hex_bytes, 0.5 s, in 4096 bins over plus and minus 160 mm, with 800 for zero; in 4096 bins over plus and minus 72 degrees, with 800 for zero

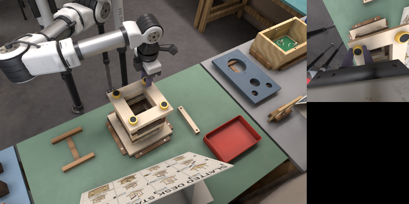R 14 633 523, 0 100 0, 45 0 -89, 28. Base. Camera 841, 5 83 56, 100 -6 0

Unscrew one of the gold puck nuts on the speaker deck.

8017FD7FE800806162FFF800800800
